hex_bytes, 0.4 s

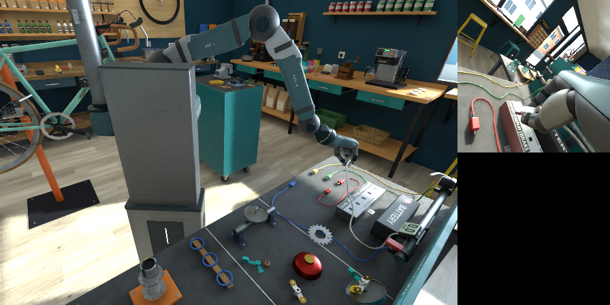R 470 457 754, 36 93 -4, 93 -36 -11, 2, tips 16 36 124, 15 61 125, 6 45 62. Base. Camera 597, 1 49 87, 100 -2 0

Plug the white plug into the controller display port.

800800800800800800FFF800800800800800800800800800A097F1735
